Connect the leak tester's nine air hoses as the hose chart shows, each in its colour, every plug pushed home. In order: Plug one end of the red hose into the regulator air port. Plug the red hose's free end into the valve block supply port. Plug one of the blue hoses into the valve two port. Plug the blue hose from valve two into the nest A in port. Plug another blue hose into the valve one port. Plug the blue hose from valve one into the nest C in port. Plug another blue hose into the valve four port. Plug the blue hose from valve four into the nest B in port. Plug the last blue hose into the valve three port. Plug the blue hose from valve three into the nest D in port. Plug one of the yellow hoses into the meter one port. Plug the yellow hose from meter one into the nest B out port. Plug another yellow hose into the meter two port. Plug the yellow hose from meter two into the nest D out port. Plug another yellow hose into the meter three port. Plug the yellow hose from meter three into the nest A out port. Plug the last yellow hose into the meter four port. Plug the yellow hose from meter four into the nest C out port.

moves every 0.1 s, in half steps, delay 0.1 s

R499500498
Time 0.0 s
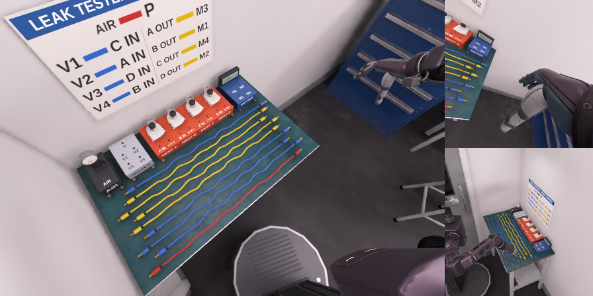C564 R608608355500600500469500595081t513490603i518589604m503590605r489590602l476588586e674569299

Rm500499500
Ri498500500m500484499r500491501l500498501
Ri496500500m500463488r500464495l502480506
Ri496500500m501452468r502446473l505455497
R497498499i497500500m502463463r502455456l506448474
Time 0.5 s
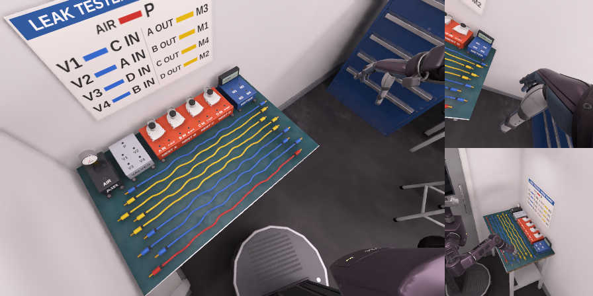C564 R608608355500600500469500595074t513490603i515589604m503564600r489568602l477577590e674569299

Rm502483472l504465460
hold
Rm500498494l500499486
Rm500499496r500500498l501500498
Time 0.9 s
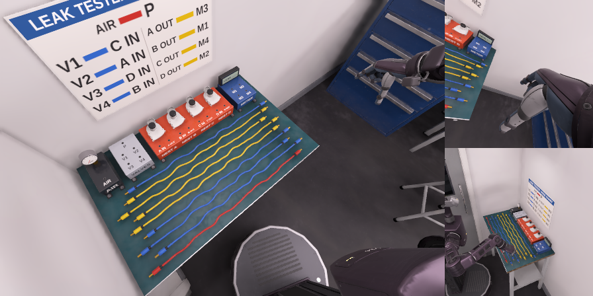C564 R608608355500600500469500595061t513489603i513589604m505537566r491533559l482532552e674569299

R498496496r500500498l501500498
R498488496e502488499
R497474499r500500498e502476499
R497464499l500500499e500466500
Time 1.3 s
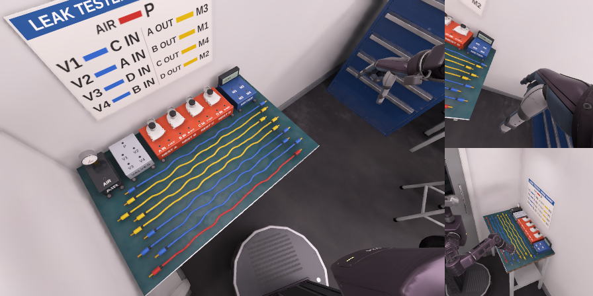C564 R608606355500600500469500595061t513489603i513589604m505536563r491533558l483532551e674568299

R497454499e500460500
R499444498r500500499e501454497
R499450498e501456497
R499460498r500501499e502462499
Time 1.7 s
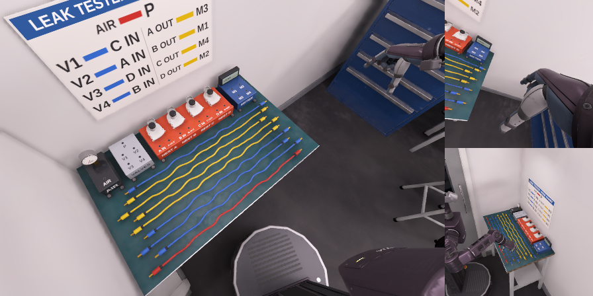C564 R608595355500600500469500595061t513489603i513589604m505536563r491533556l482532550e674559299

R499462498e503462501
R497456499e502458499
R497456497e500458500
R497456497e502460499
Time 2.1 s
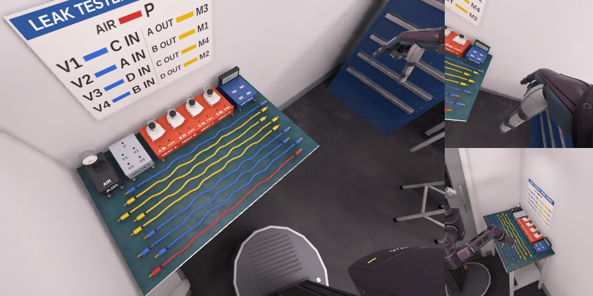C564 R608587355500600500469500595061t513489603i513589604m505536563r492534556l482532550e674550299

R499460498e502462499
R499460498e502462499
R499458498e502460499
R497460499e502460499
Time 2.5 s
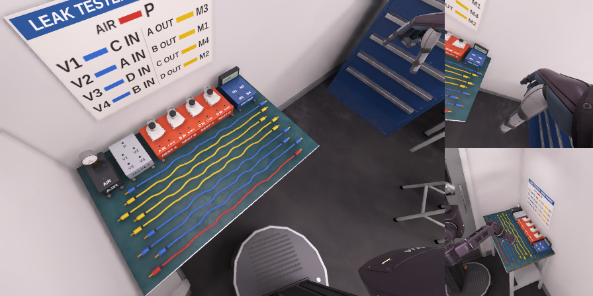C564 R608577355500600500469500595061t513489603i513589604m505536563r492534556l482532550e674540299

R497460499e502460499
R498458496e502460499
R498458496e502460499
R499460498e502462499
